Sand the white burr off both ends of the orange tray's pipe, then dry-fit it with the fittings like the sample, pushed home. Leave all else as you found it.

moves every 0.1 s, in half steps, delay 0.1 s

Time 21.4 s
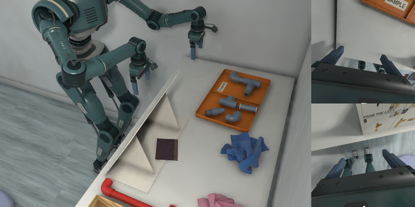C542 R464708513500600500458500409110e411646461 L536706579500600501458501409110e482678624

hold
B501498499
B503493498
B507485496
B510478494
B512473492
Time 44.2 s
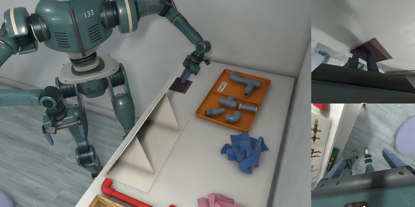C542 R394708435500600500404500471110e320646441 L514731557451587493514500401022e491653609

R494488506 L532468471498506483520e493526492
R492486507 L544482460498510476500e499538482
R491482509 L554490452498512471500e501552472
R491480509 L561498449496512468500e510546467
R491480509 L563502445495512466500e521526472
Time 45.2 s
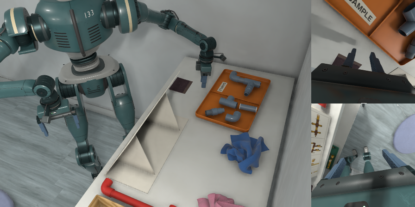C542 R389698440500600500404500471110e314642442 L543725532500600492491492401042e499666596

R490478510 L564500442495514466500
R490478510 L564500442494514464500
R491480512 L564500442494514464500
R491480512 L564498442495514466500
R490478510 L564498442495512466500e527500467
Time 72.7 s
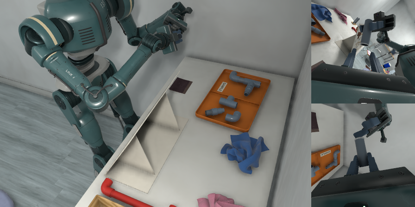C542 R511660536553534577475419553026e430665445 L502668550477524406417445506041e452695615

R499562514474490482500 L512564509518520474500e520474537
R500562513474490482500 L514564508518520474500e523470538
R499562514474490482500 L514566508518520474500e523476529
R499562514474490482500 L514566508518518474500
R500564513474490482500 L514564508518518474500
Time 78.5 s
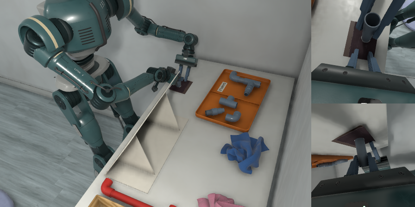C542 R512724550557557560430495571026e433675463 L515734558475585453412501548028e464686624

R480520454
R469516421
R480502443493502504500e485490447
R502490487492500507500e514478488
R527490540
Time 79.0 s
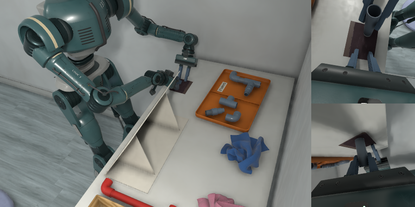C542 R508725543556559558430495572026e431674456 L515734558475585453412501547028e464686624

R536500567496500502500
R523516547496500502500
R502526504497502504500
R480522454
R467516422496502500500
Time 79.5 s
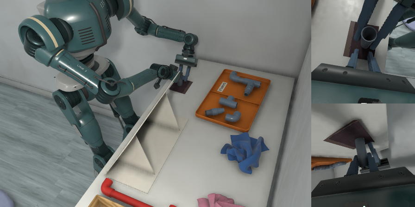C542 R512726552554561558430494571026e434674464 L515734558476585453412501547028e464686624

R476502443492500490500
R490486490489500481500
R516486541491500484500e500518537
R534500566e525504566
R525518546497500499500e519500551
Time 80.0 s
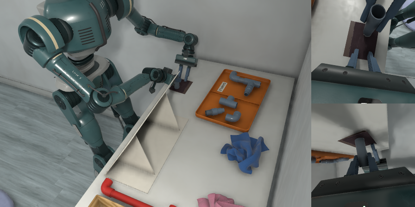C542 R509724547560558555430505571026e429678461 L515734558476585453412501547028e464686624

R504526503496502502500e500506512
R480520454e479506461
R462518427
R471518443
R487518475
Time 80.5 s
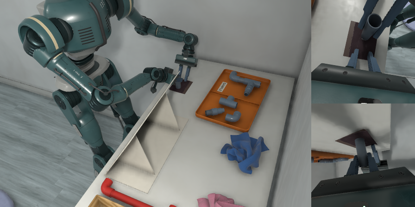C542 R507726544562557554431507572026e426679458 L515734558475585453412501548028e464686624

R494518494
hold
R497516499
R499502507495500507500
R507488521492498511500
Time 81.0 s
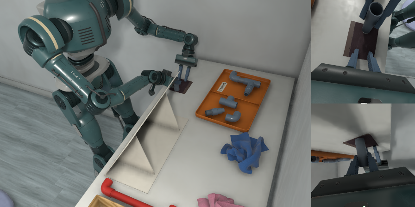C542 R507726542561559553431507572026e427678458 L515734558475585453412501548028e464686624

R525488550495498507500
R536502567497500504500
R525518546496502502500
R505526504496502502500
R480520454e483504457
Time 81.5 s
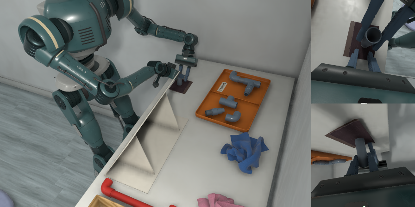C542 R512726554558564551430507571026e434676469 L515734558475585453412501547028e464686624

R464516426500500504500
R477502446504500511500
R500488488507500517500
R525488534504500511500
R535500565
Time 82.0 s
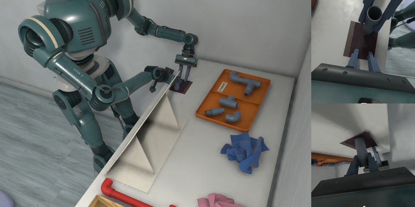C542 R509724545554565553430500572026e434673462 L514734558475585453412501548028e464686624

R523518547499500503500
R503526505497502504500
R481520456497502504500e485502460
R468516424
R476502443493500499500
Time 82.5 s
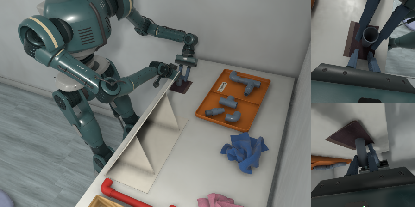C542 R510726548553565553430498572026e433673461 L514734558476585453412501547028e464686624

R497488490490498494500
R521488543
R535500568
R523518547498502501500
R503526505497502504500
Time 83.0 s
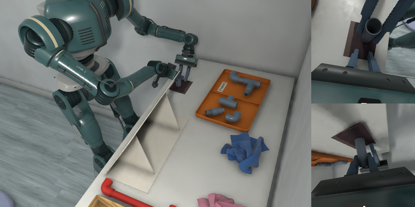C542 R513725553555566551430503571026e436673470 L514734558475585453412501548028e464686624

R480520454
R466514425e470502425
R474486444499500503500e482490437
R492460481498500501500e501480468
R503460505
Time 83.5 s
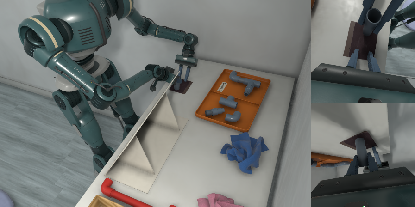C542 R508725544555567551430503572026e432673459 L514734558475585453412501548028e464686624

hold
hold
R502500499
R502498499 L499514503
R502486499 L500490500
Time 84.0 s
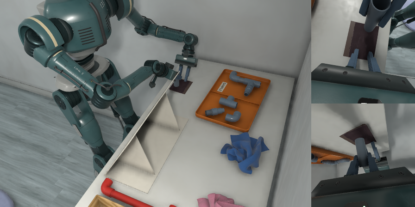C542 R508720544555566551430503571026e433671458 L514734558475585453412501548028e464686624

R500474500499498498500 L501462497504502498500
R497466495495496496500 L507450485502508492500
R493466488490494494500 L515460473504514486517
R490470482485492493500 L521476463505520484500
R490472482482490492500 L526486456506524481500
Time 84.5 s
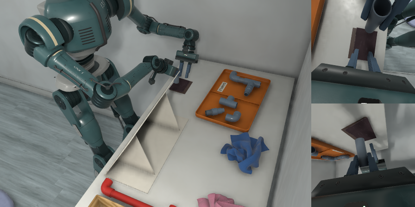C542 R508713543555567550428508569026e434668455 L516726555477587457415504552028e468684624

R489474481480488488500 L530494450506526478500
R488474477479486486500 L530500447507528476500
R487474475477486487500 L530502443507530476500
R488474477478486489500 L532502442507530476500
R488474477478488489500 L533502443507530476500
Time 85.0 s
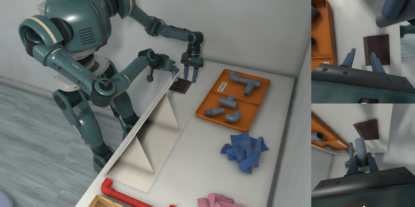C542 R504705537558570542423530556026e436658448 L525725540487594468435516574045e483684612

R488474477478488489500e507460480 L533502443505530477500
R488474477477486487500e508456482 L533502443505530477500
R489474476477486487500 L533500443507530476500
R489472476477488487500 L532500442506528474500
R488472477477488487500 L534500441506528474500
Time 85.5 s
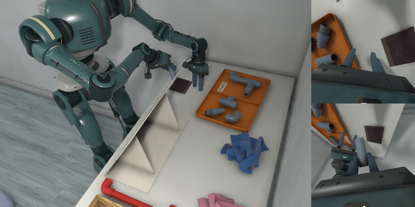C542 R501698531561571535421547540026e438650444 L533725527499597476460522589045e490683600

R488472477478488489500 L533500443507530476500
R488472477478486489500 L535500442507530476500
R488472477477486487500 L535500442507530476500
R488472477479488486500 L534498441506530474500e512494448
R489472476479488486500 L532498442506530474500
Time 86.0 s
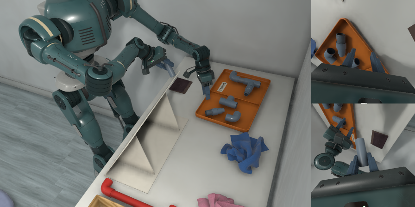C542 R498689524566570527425564517026e437638439 L543725509517597481495520598045e497681583

R489472476478486489500 L532498442507530476500
R489472479478486489500 L534498441507528476500
R489472479477488487500 L534498441505528477500
R489472476477488487500 L533498439505530477500
R489470476477488487500 L533498439506530474500
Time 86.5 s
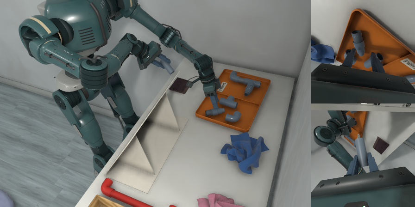C542 R495681518571568521432573494026e436628435 L552724493533592480525512596045e500676570

R488472477477486487500e491452491 L533498439506530474500
R489474479480488488500e490456490 L529498445505528477500
R493482488487492493500e493476495 L518498465504518486500
hold
hold
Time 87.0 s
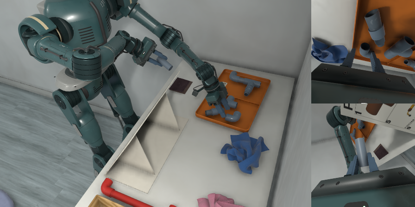C542 R492675513575564518440576475026e434620433 L559724480544586476547500588045e501673560

hold
hold
hold
hold
L509518504
L515534506499498498500
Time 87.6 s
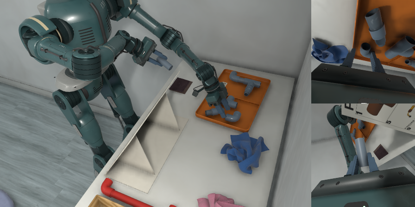C542 R492675513574564518440576475026e434620433 L559724481544586476547500588045e501673560

L515538503
L512532500
L508524498
L504516498
L502508499
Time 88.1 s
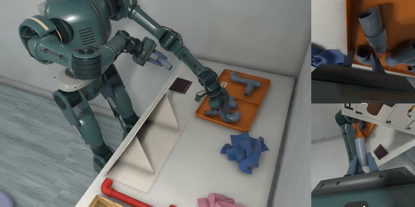C542 R492675513574564518440576475026e434620433 L562732481545586476546500589045e499674558

hold
hold
L499500498500500500460
L500500500500500500460
L500498500500500500460
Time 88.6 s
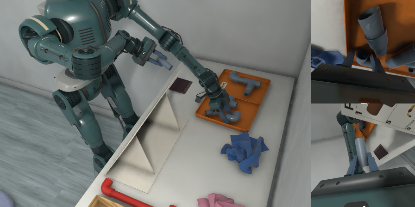C542 R492675513574564518440576475026e434620433 L563733481545586476546500589037e499674557

hold
hold
hold
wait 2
L500470500
R502500499 L500442500499500503500
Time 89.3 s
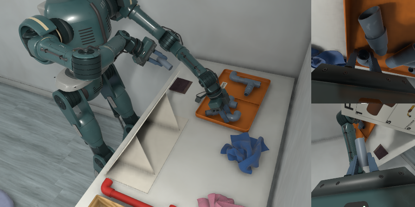C542 R492675513574564518440576475026e434620433 L562731481545586476546500589032e499673558

R503498496497500499500 L497430499497496506500
R503496494496498497500 L491436500495492512500
R504492491494496497500 L487440500493486517500
R506490490493496495500 L483444498493484520500
R508488489491496496500 L480446497490482524500
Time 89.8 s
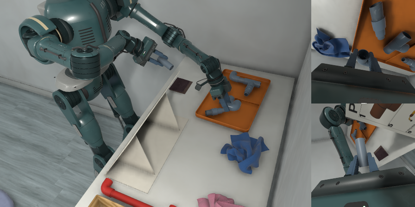C542 R493674511576563517443576471026e433618433 L560714481537590475538510592032e503669560

R508488486491494496500 L478448498489478526500
R510486485490494494500 L478448498489478529500
R510486485490494494500 L476448497489478529500
R510488485490494494500 L476448497489478529500
R510488485490494494500 L477448496489478529500
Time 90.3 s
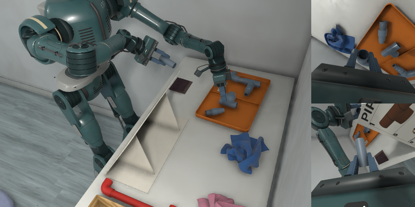C542 R496670508578561515448576461026e431614432 L553700480518594471513527595032e505666559

R510488485491496496500 L477446496489478529500
R510488485491496496500 L476448497490478528500
R510486485490494494500 L478448498490476528500
R508486486490494494500 L477446496489476529500
R508486486490494494500 L477446496489478529500
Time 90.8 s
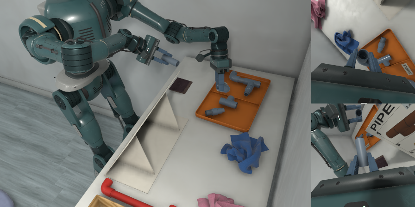C542 R499667504580558514454574451026e429610430 L547685479500593463484537591032e506662556

R510486485490494494500 L477446496488478527500
R510488485490494494500 L479446495488478527500
R510488485490494494500 L477444496489478529500
R510486485490496494500e490480499 L477444496489478529500e494498485
R510486485491496496500 L479444495489478529500e495498487
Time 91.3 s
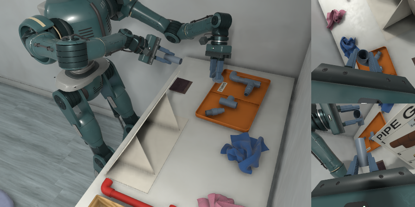C542 R501663500582556513460572443026e426607429 L542672479487587452458539582032e506661555

R508488486491494496500 L479446495489478529500e503492501
R507488485490494494500 L479444495488478527500e508492510
R508488486490494494500 L479444495488478527500e510492515
R509486488490494494500 L479444495489478529500e508494510
R510486485490494494500 L482444496489478529500e504496507
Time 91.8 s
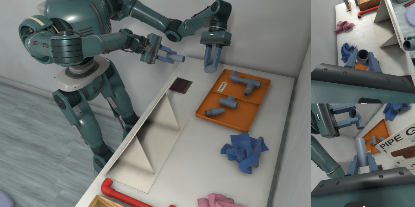C542 R504659496584552512468568434026e423602429 L535655477476575438431532565032e507659556

R510488485491494496500 L480444497489478529500e507496512
R508488486493496495500 L478448498489480526500e502502512
R508488489493496495500 L476456502490482524500
R505492493494496497500 L470470507492486518500
R503496494496498497500 L467484511495492512500
